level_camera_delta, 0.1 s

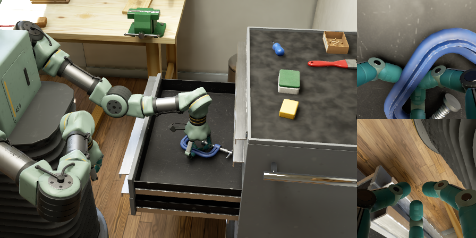R -291 1001 971, 0 98 19, -41 -17 90, 18, tips 0 -17 147, 15 8 147, -15 8 147. L 52 1107 1172, -1 100 0, -47 0 88, 11, tips 0 8 131, 23 -13 131, -6 -1 131. Camera 1774, -1 63 78, 100 1 0

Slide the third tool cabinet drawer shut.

R500500500t500500499i500500499m500500500 L500498500500478500490t500486488i477513485m520510480
